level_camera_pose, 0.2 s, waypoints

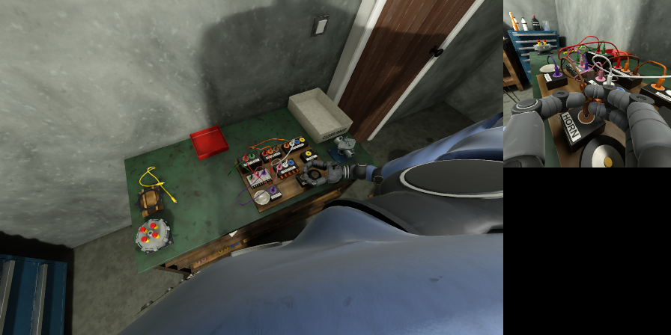R 254 840 486, -96 26 12, 13 5 99, 1, tips 0 -15 158, 15 5 160, -15 13 160. Base. Head -24 58. Camera 1743, 0 85 53, 100 1 0
R563710371404526512513505599001t500500500i500500500m500500500 B500500500 E500500

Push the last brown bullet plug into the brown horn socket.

R564711371404526512513505599000t500503499i500498499m500497499
